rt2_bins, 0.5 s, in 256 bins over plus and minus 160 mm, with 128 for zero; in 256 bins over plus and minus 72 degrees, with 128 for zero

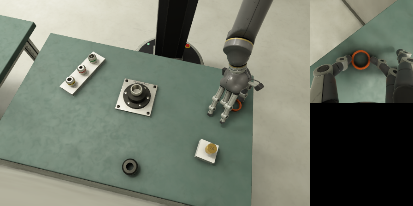R 594 218 23, 36 28 -89, 60 -80 -1, 53, tips 0 -41 175, 30 105 171, 0 36 177, -30 112 167. Camera 934 -148 765, -40 3 -92, -2 100 5

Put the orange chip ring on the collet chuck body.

0 128 115 154 128 128 124 191 128 128 128 128 121 132 128 128 128 128 121 131
